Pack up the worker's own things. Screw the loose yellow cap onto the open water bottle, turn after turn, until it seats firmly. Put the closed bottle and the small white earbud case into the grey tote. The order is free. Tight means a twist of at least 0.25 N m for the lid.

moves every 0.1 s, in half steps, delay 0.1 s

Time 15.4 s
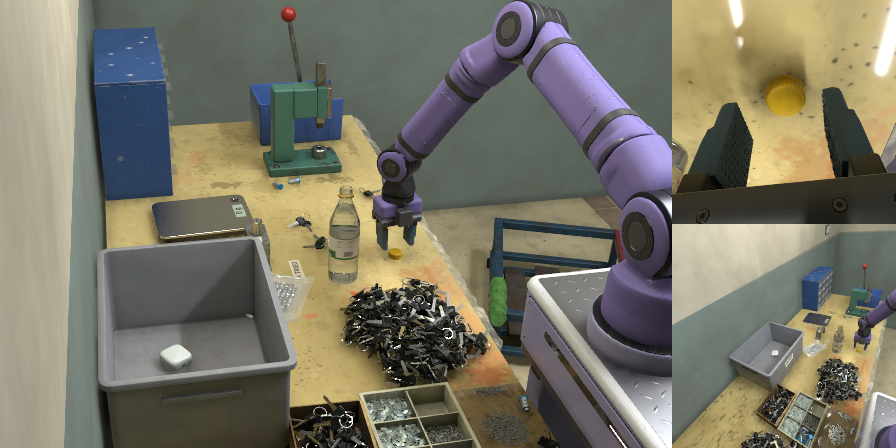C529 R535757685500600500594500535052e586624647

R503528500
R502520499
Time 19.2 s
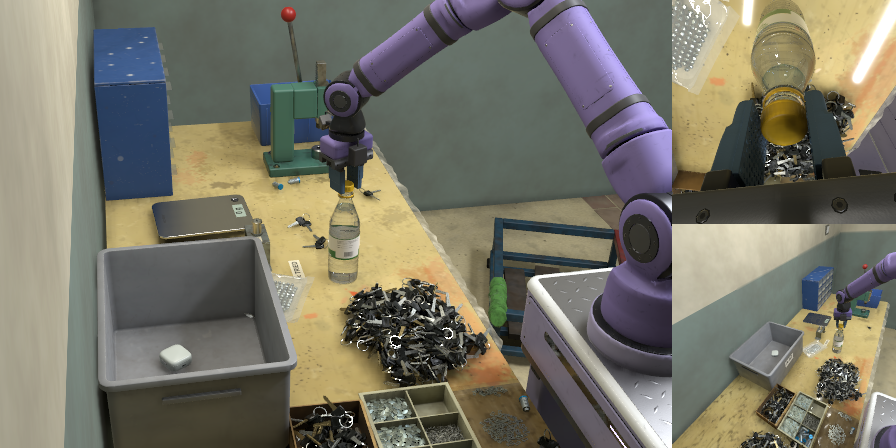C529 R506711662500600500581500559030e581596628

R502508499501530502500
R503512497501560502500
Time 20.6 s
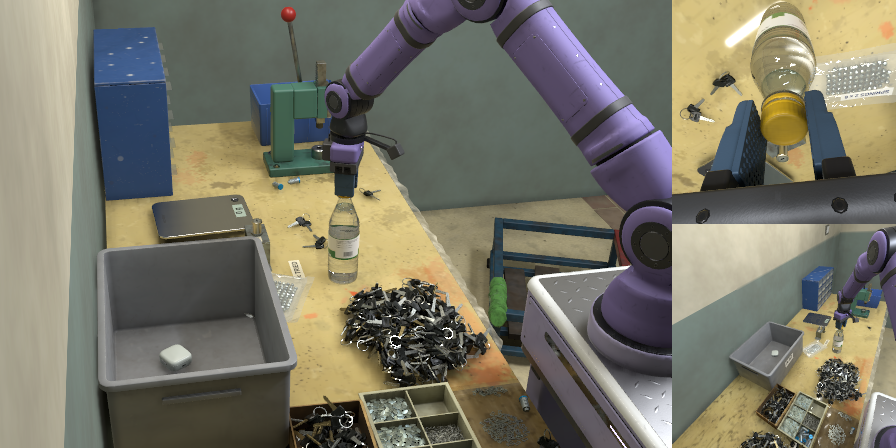C529 R506712662499600499473499404030e560591607

R502512499503616497500
R503512497503616497500
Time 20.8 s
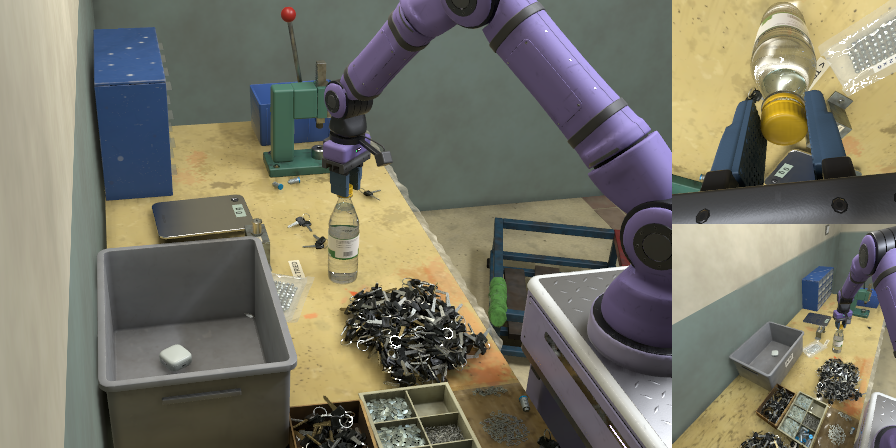C529 R506712662499600499435499424030e556592603

R503512497503618497500
R504512499502618499500
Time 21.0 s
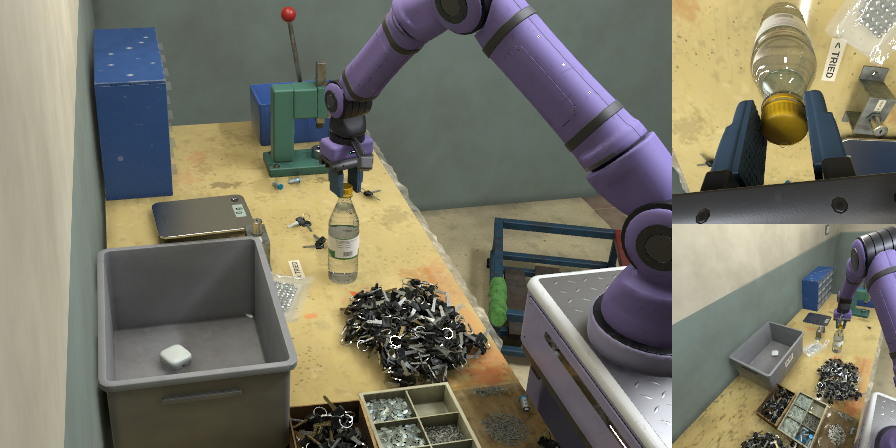C529 R506712662499600500409499459030e552593599

R503512500502618499500
R502512499500612497500
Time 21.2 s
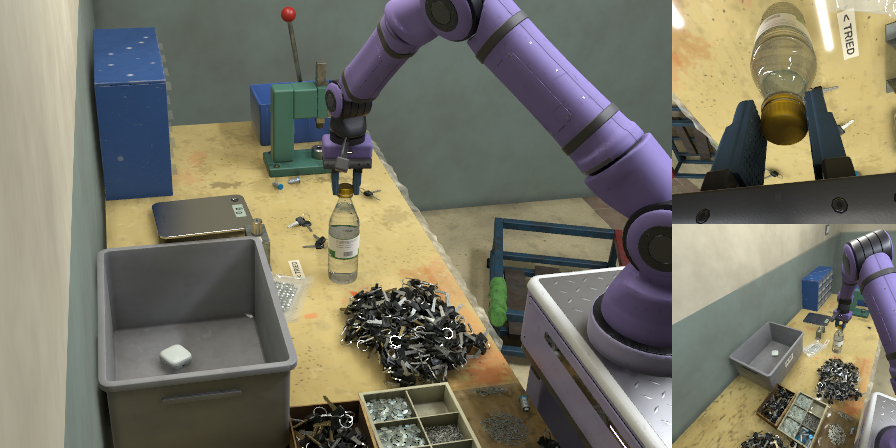C529 R506713662499600500400499502030e548594595

R502512499500596497500
R503510497500574497500
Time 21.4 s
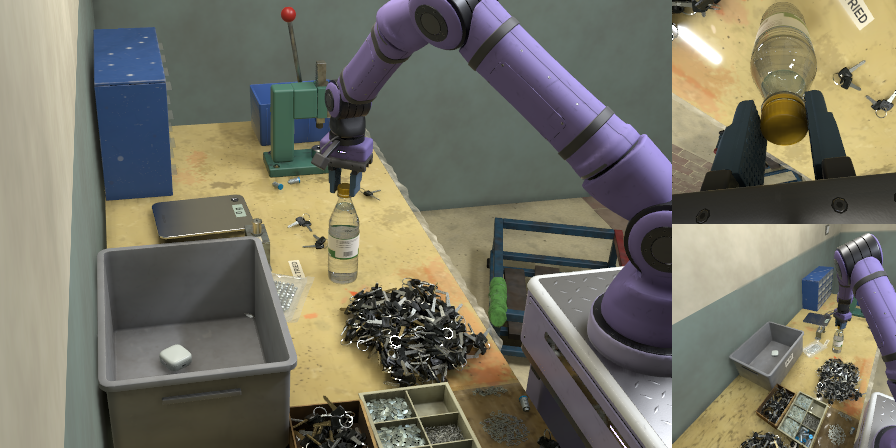C529 R506713662499600500409499541030e544596591

R503504497500544497500
R504500499500516497516
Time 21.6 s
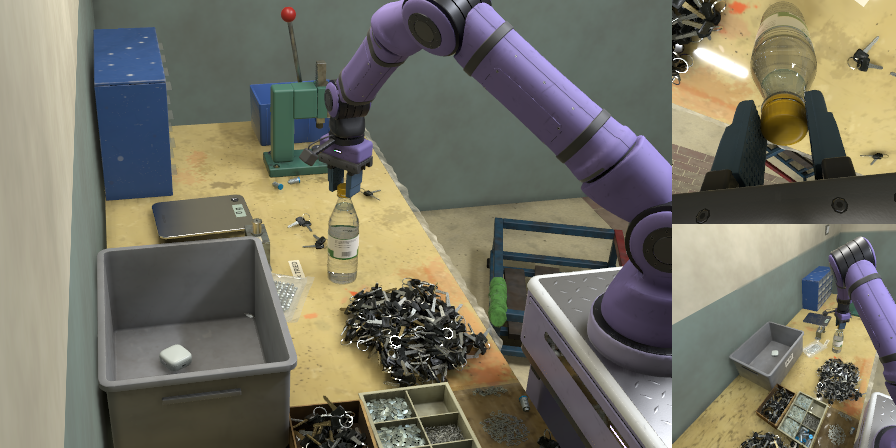C529 R506713662499600500421499561030e541597588

R504498499
R503496497
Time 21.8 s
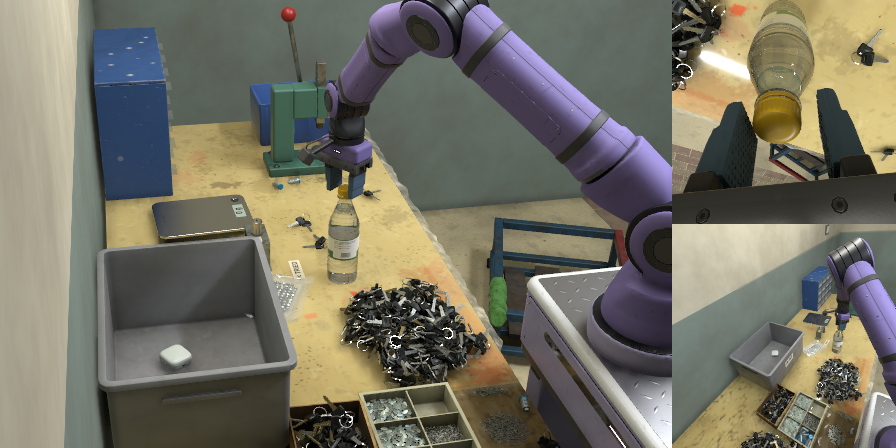C529 R506713662500600500423500564046e541598587

R503496497500500500500
R504492499
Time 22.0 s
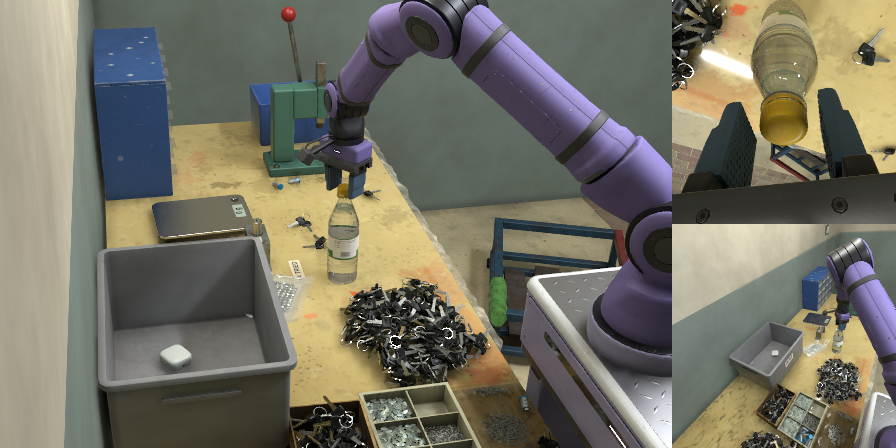C529 R506713662500600500423500564046e541598587

R502478499
R502464499
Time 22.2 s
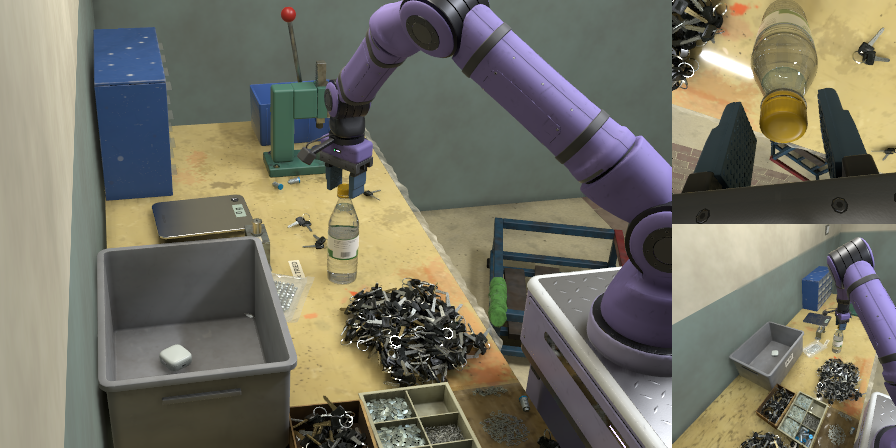C529 R506712662500600500423500564046e541598587

R502470499
hold
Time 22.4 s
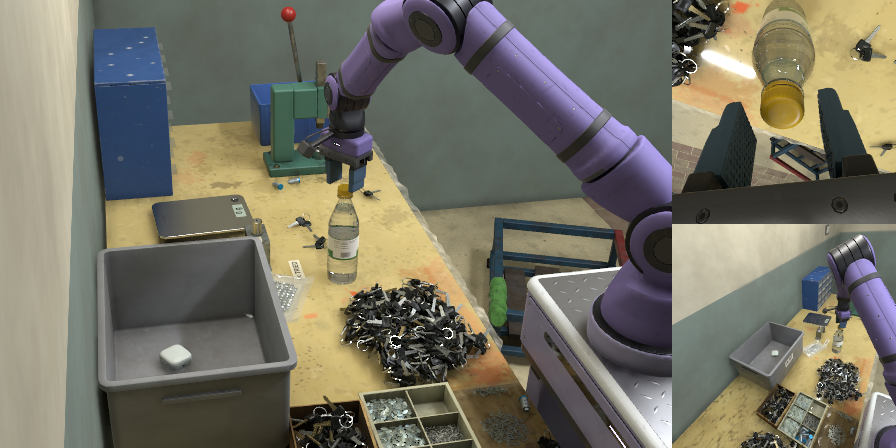C529 R506708662500600500423500564046e542596586

hold
hold
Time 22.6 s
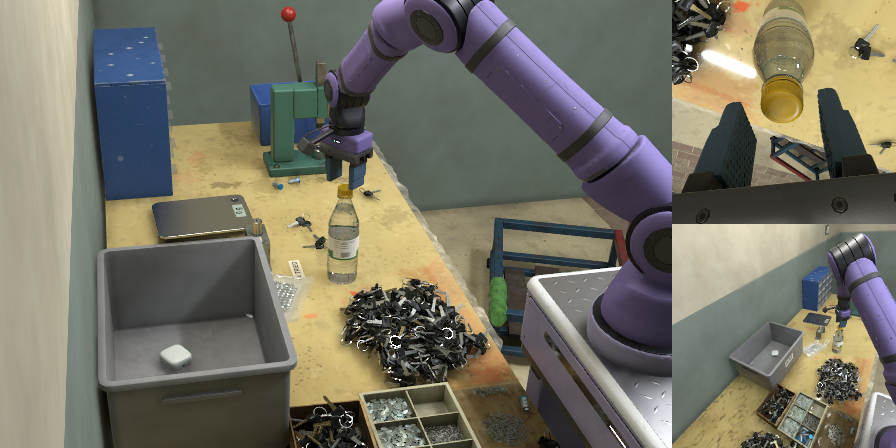C529 R506708662500600500423500564046e542595586

hold
R503502497
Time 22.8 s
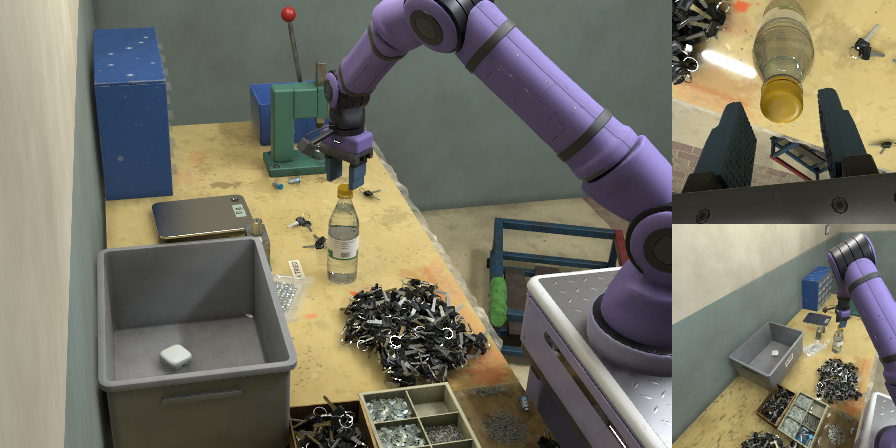C529 R506708662500600500423500564046e542595586

R503504495500500500471
hold
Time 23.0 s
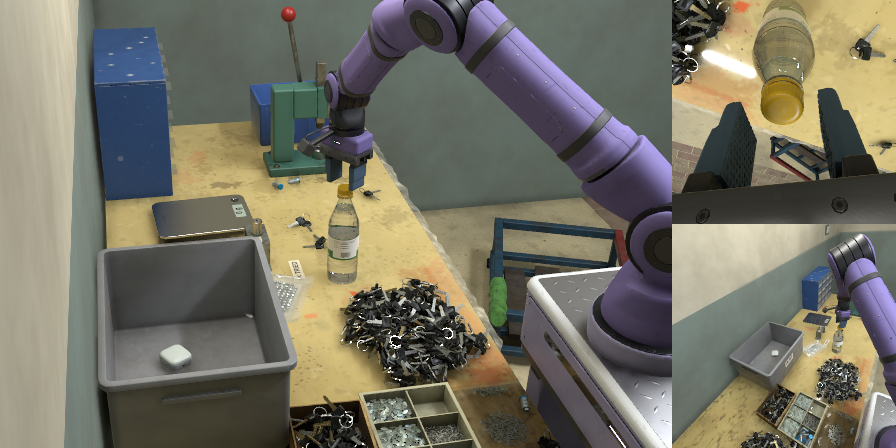C529 R506709661500600500423500564042e542596586

hold
hold
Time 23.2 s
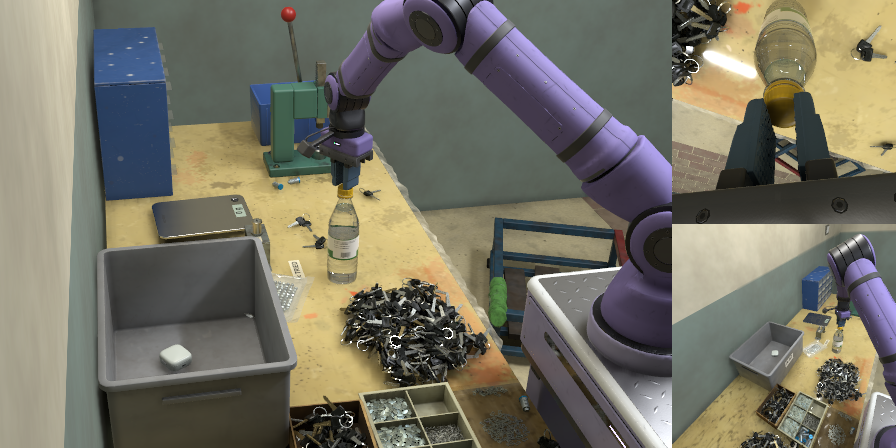C529 R506709661500600500423500564017e542596586

R502498499
R502504499
R502512499
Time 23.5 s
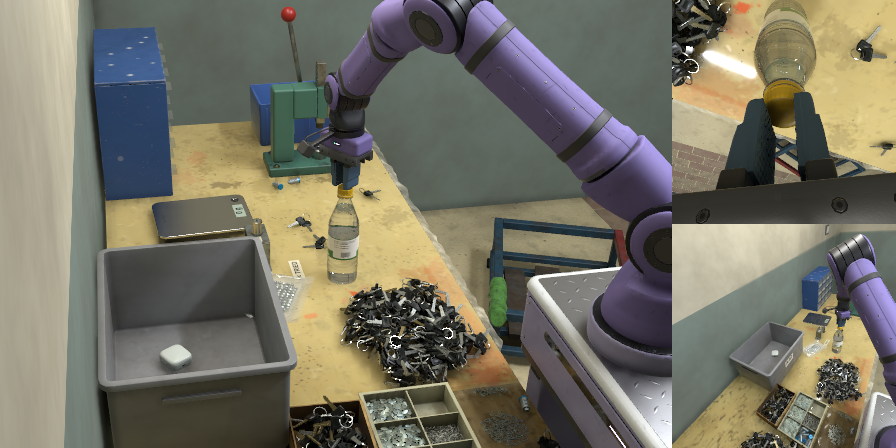C529 R506709661500600500423500564017e542596586

R504518499
R503524497
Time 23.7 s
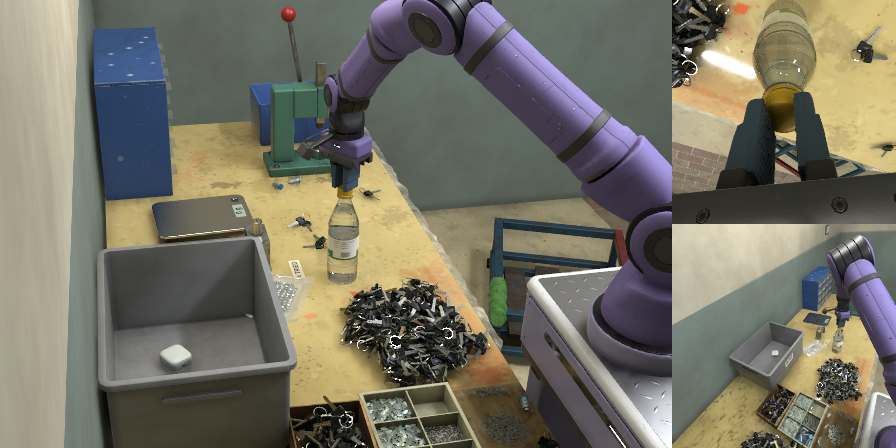C529 R506710661500600500423500564017e541596586

R503532497
R503540497
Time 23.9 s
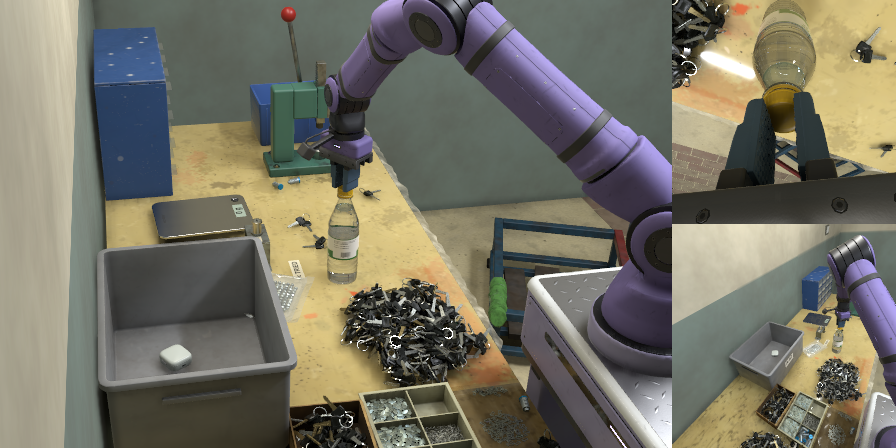C529 R506710661500600500423500564017e541597586

R503542497
R503542497499504498500
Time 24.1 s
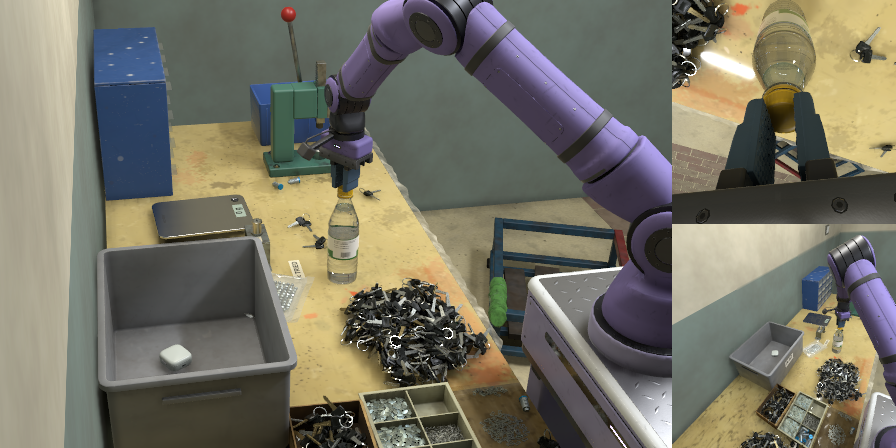C529 R506710661500600500423499564017e541597586

R503542497499520498500
R503542497500542500500
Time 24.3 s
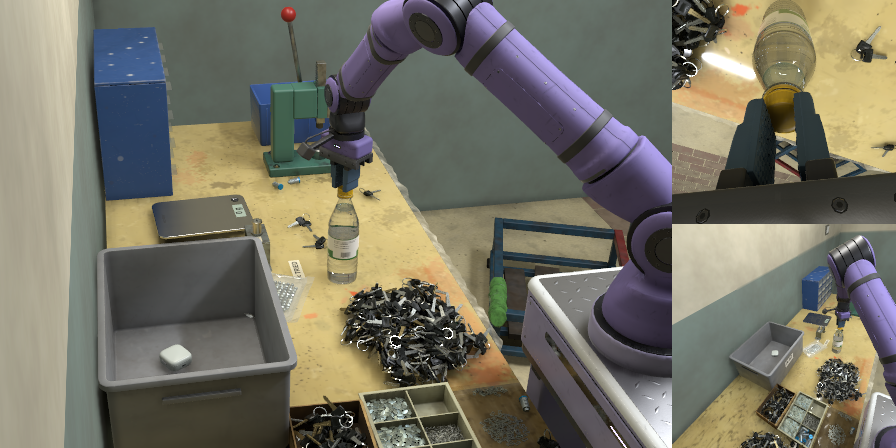C529 R506710661500600500425500566017e541597586

R503540497500560500500
R504540499499572498500
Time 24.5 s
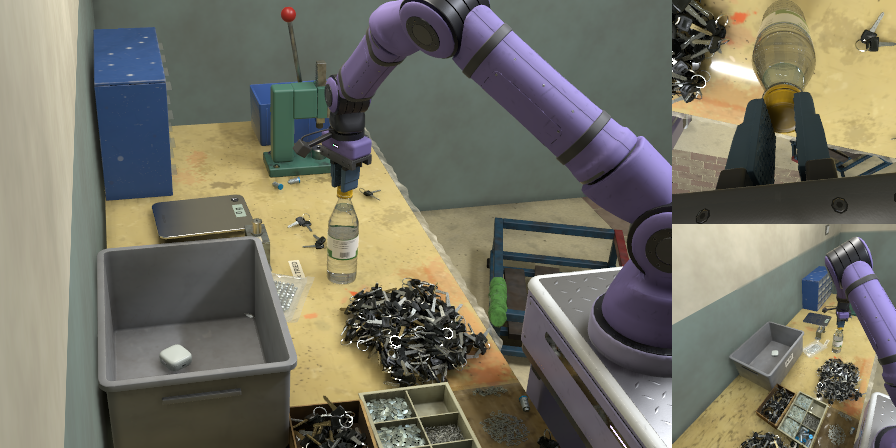C529 R506710661499600500438499579017e540597585

R506540498500576497500
R505540496500576497500
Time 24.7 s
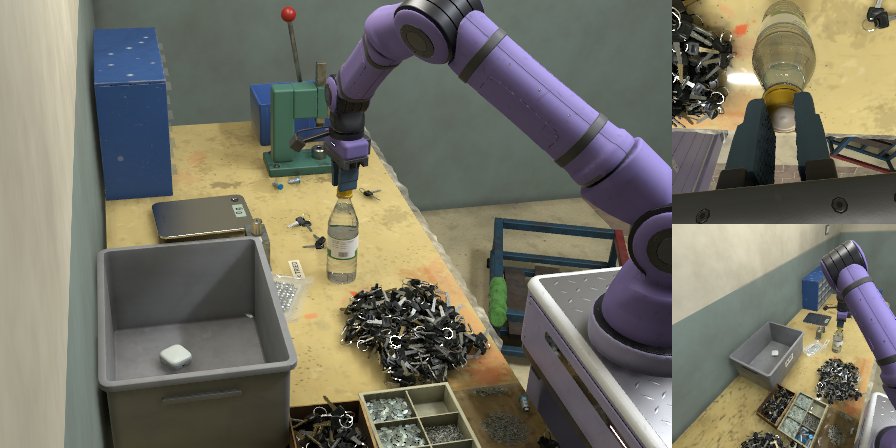C529 R506710662499600500461499592017e538599583

R505540493499568498500
R505540493499554498500
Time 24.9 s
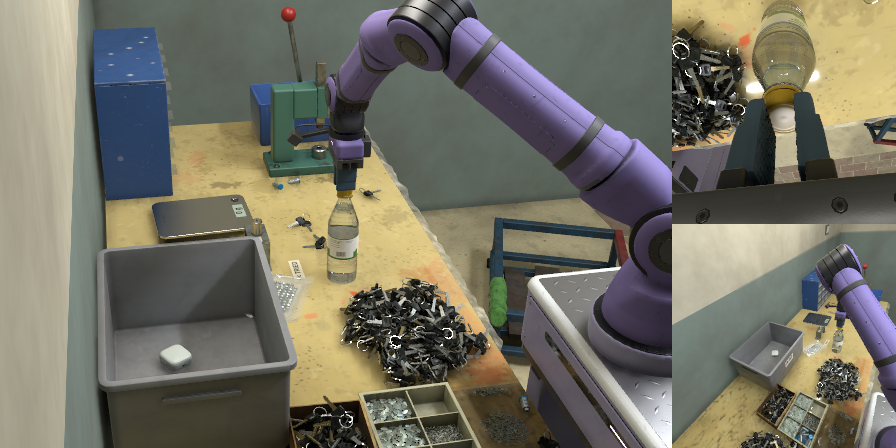C529 R506710662499600501487499599017e536601581

R503540495499532498500
hold
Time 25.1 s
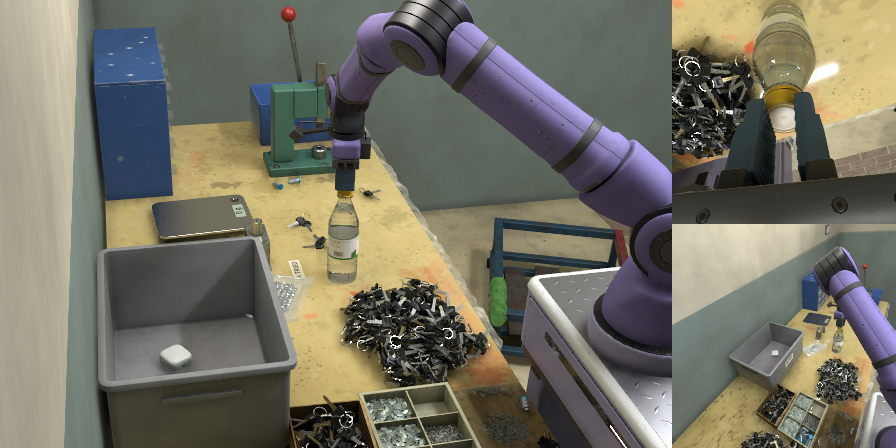C529 R506710662500600501503500600017e534602579

hold
R503530495
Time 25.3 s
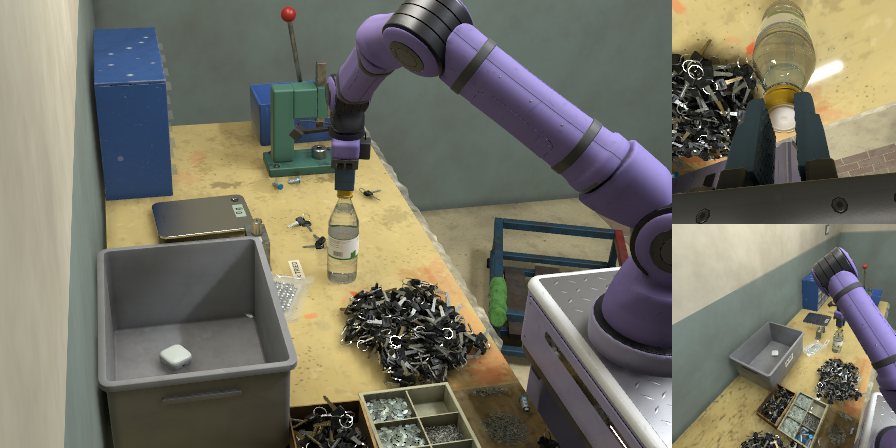C529 R506710662499600500505500600017e534603579

R503518495
R503506495
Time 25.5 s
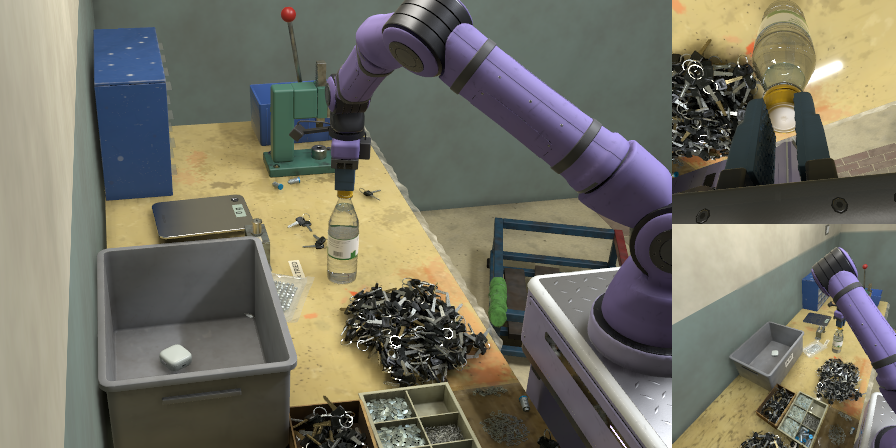C529 R506710662500600500505500600017e534603579

R503496495
R503490497500502500500
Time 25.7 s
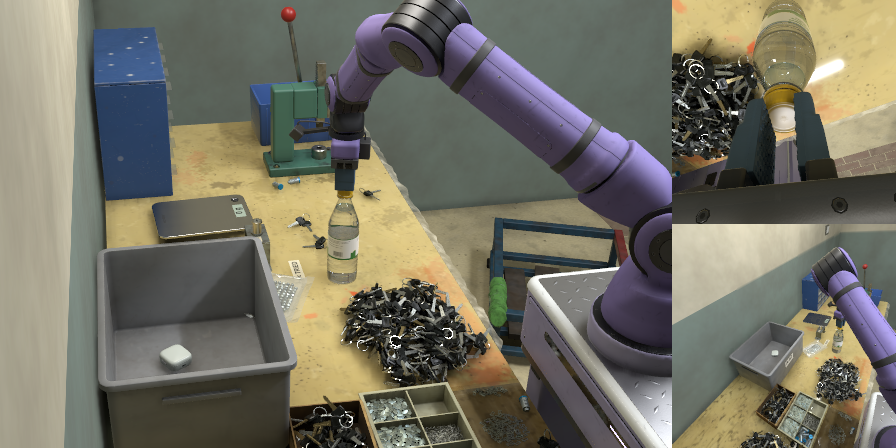C529 R506710661500600500506500600017e534603579

R503488497500502500533
hold
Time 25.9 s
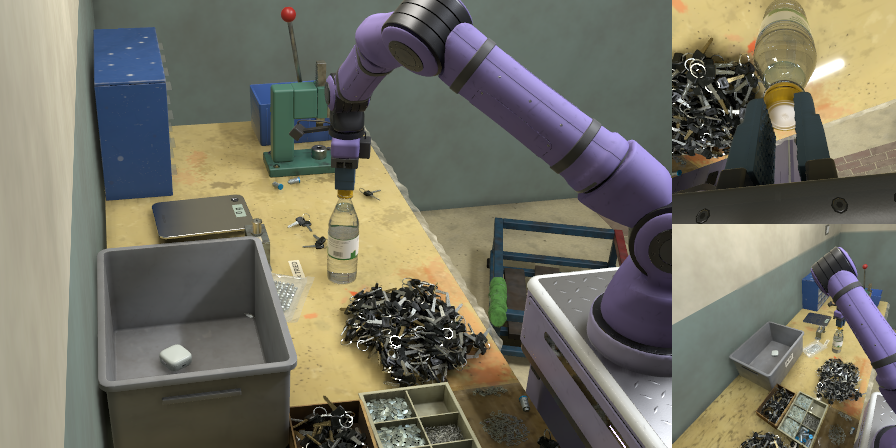C529 R506709661500600500506500600017e534602578

R502494499
hold
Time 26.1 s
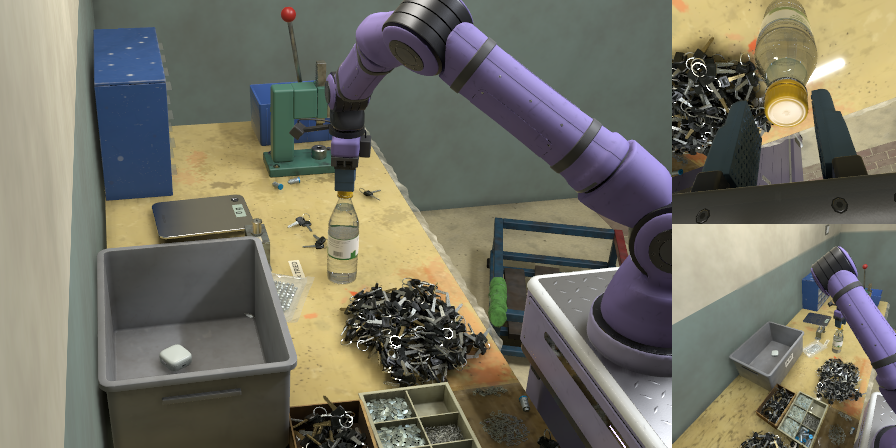C529 R506709661500600500507500600049e534602578

R502496499501502504500
R497500500504508523500
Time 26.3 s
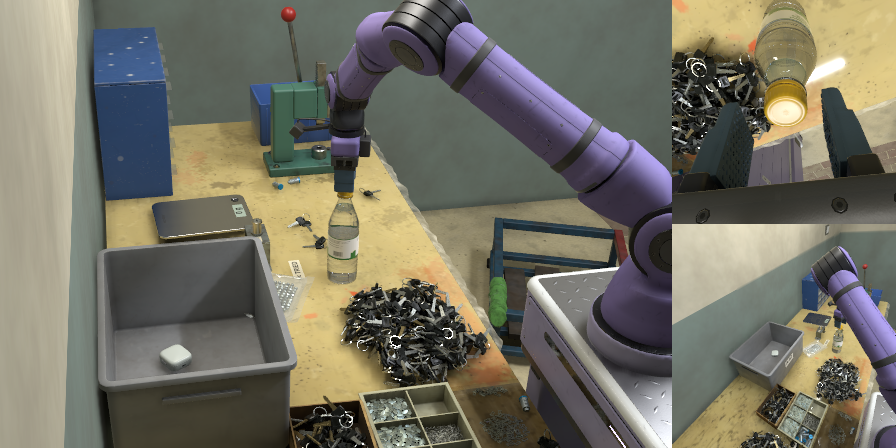C529 R506709661500600500507500600050e534602578

R493502501508516543500
R493502504511520553500
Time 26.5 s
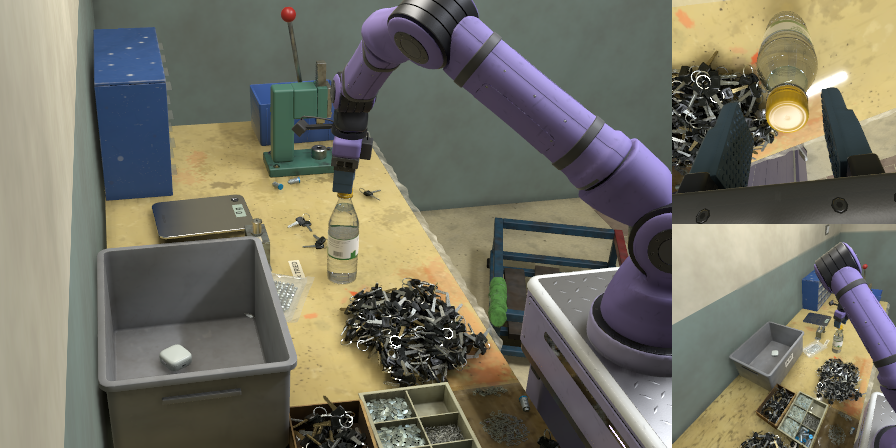C529 R505709661489599502511499599050e536600579

R491502502511520553500
R494500502510518549500
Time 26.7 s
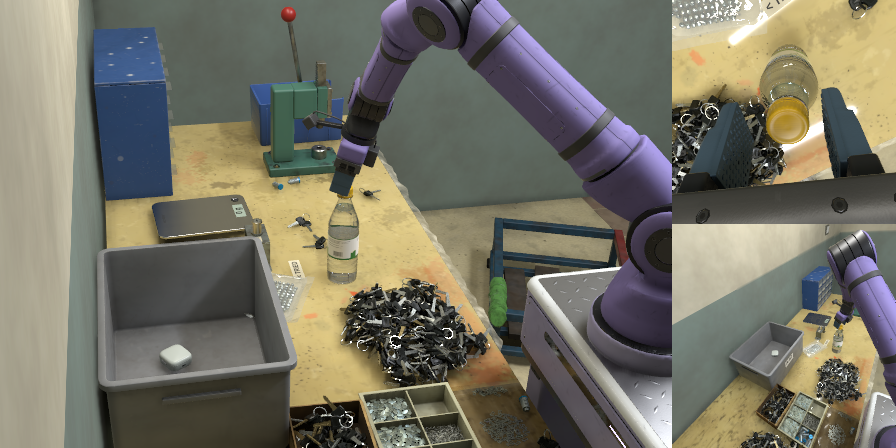C529 R504710662470595508519498598050e543593584

R497498503508516543500
R497498503507514536500e565480563
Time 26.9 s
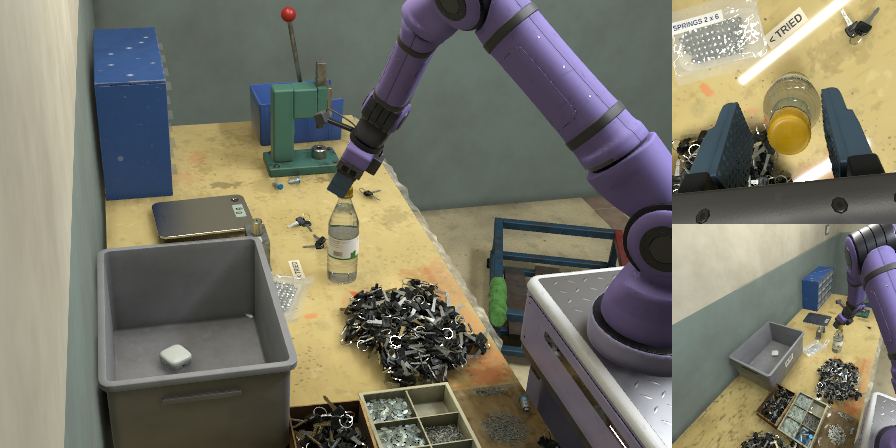C529 R503710662452586515527499596050e554587594

R498502501505510527500e539494546
R501504502504506517500e514504522
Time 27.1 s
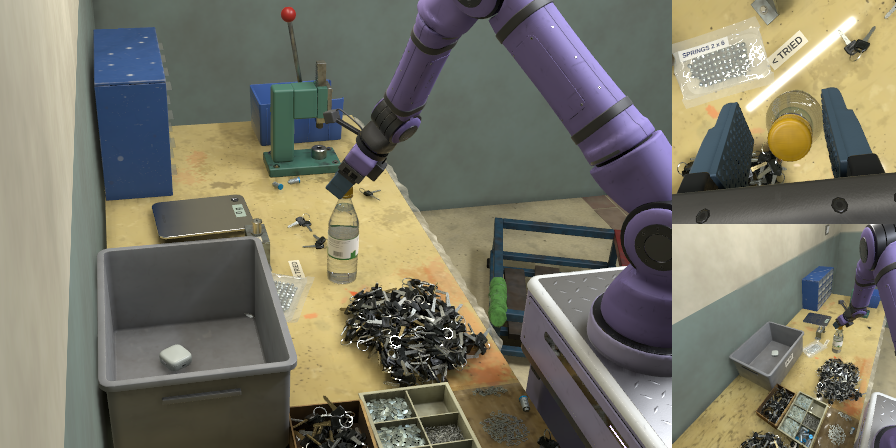C529 R503710662445582518531499595050e558586597

R502504499
R502500499500500503460
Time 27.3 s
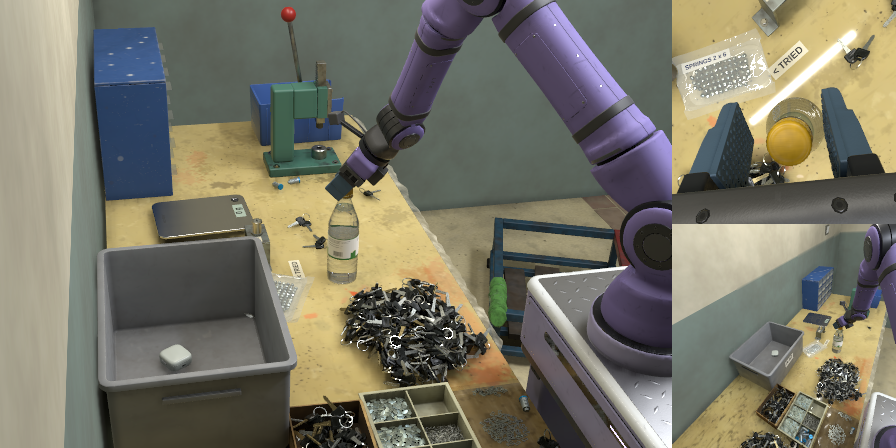C529 R503711663442579520532500595050e559586600

R502496499498500501460
R504496499500500500460
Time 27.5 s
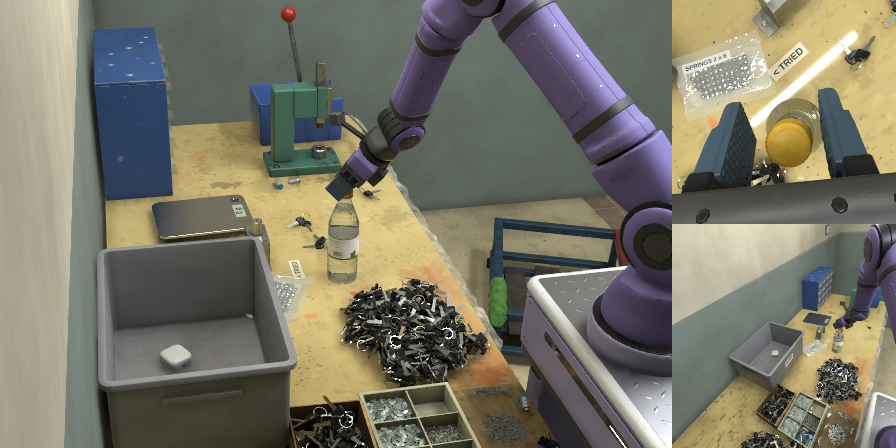C529 R502712663441578520532500595031e560586600

R504496499500500500469
R504492499
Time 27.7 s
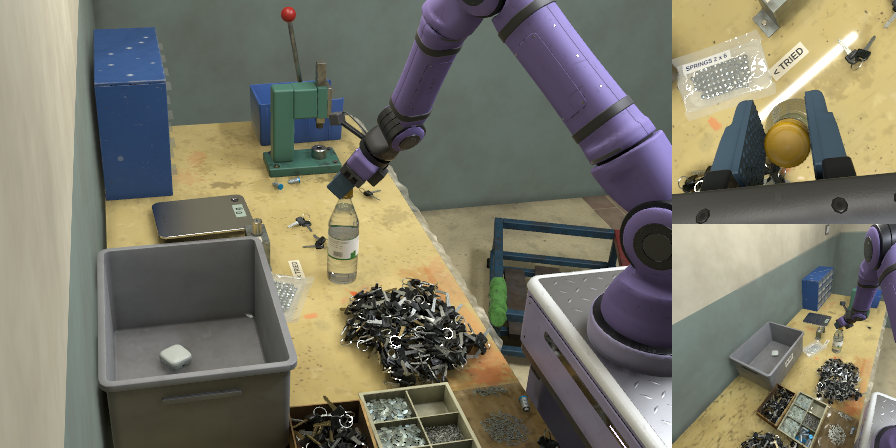C529 R503712663441578520532500595030e560586600

R504474499
R502450499
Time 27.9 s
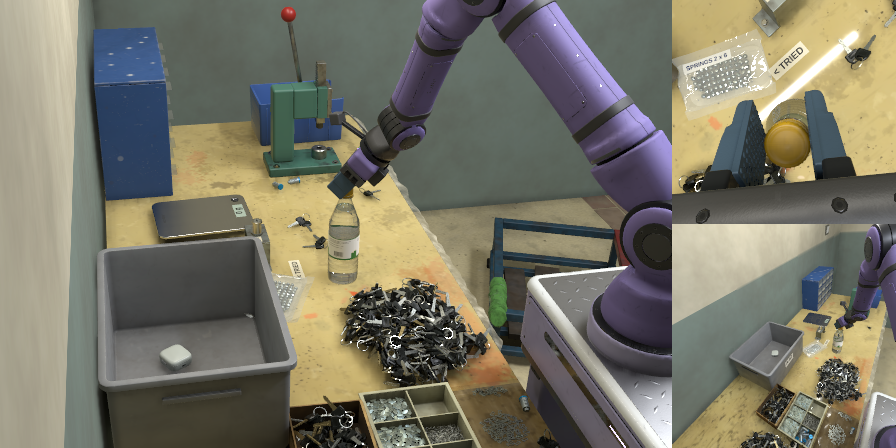C529 R503711663441579520532501595030e560586600

R502432499
R503426497
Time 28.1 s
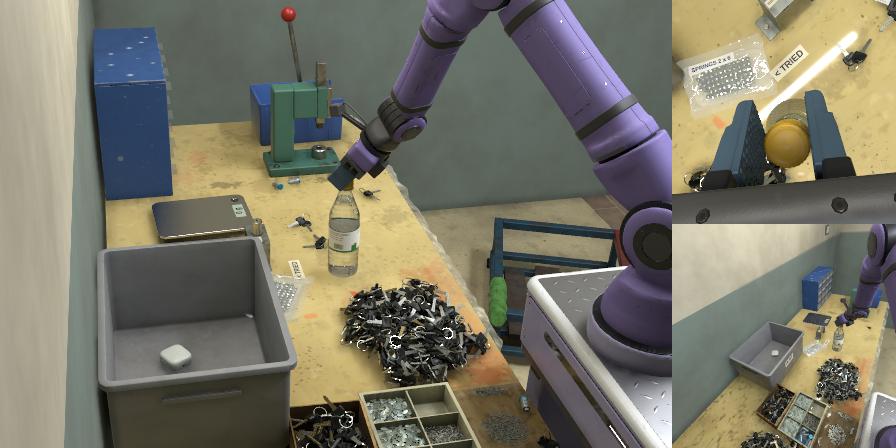C529 R503705663441579520532500595030e562583599

R504436499
R503454497
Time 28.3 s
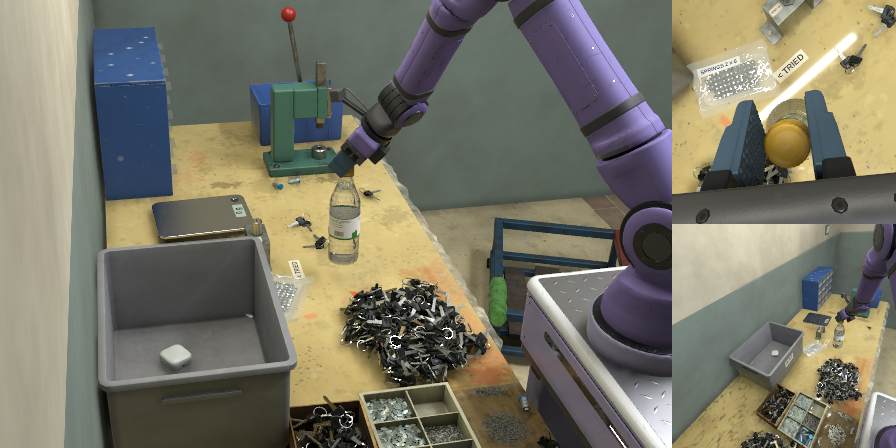C529 R503698663441578520532500595030e566579596

R503476497
hold
